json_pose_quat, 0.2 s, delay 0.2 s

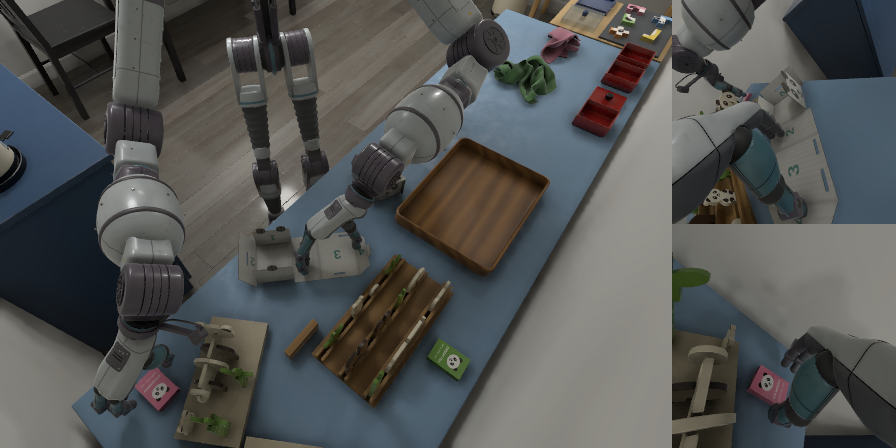R 861 -379 848, -8 -7 -99, 63 -77 0, 70, tips 21 13 153, 30 103 154, 6 103 155. L 653 30 820, 24 2 -97, -17 98 -3, 116, tips 23 10 151, 29 -121 155, 6 -130 154. Base. Camera 1099 -62 1631, -54 13 -83, 23 97 0
{"right": {"position": [0.861, -0.379, 0.848], "rotation": [0.019, 0.940, 0.336, -0.050], "gripper": 0.070, "thumb": [0.021, 0.013, 0.153], "index": [0.030, 0.103, 0.154], "middle": [0.006, 0.103, 0.155]}, "left": {"position": [0.653, 0.030, 0.820], "rotation": [0.123, -0.087, 0.989, -0.003], "gripper": 0.116, "thumb": [0.023, 0.010, 0.151], "index": [0.029, -0.121, 0.155], "middle": [0.006, -0.130, 0.154]}, "base": [0.000, 0.000, 0.000]}

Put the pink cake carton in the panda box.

{"right": {"position": [0.868, -0.375, 0.839], "rotation": [0.017, 0.939, 0.340, -0.054], "thumb": [0.021, 0.012, 0.153]}, "left": {"position": [0.653, 0.032, 0.826], "rotation": [0.122, -0.090, 0.988, 0.003], "gripper": 0.113, "thumb": [0.026, 0.009, 0.151], "index": [0.030, -0.118, 0.156], "middle": [0.006, -0.131, 0.154]}}
